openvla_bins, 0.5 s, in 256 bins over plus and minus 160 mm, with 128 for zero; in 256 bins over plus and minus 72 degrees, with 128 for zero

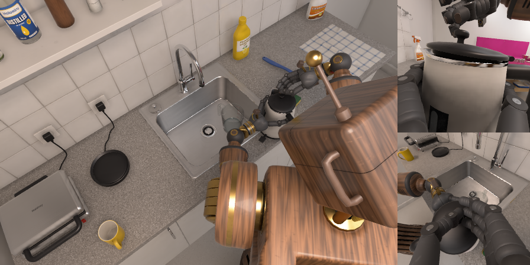R 349 -181 1217, -76 33 56, 1 -85 52, 0, tips 0 -8 145, 23 1 146, 0 5 148, -23 2 146. L 354 -105 1293, 84 -53 11, 51 71 -49, 119, tips 0 68 146, 23 -65 147, 0 -69 147, -23 -76 145. Camera 2133, -8 -52 -85

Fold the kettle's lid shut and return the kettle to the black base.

128 130 132 128 128 128 0 128 128 128 128 128 128 128 128 128 128 128 128 128 128 128 128 128 128 212 128 128 128 128 128 128 128 128 128 128 128 128
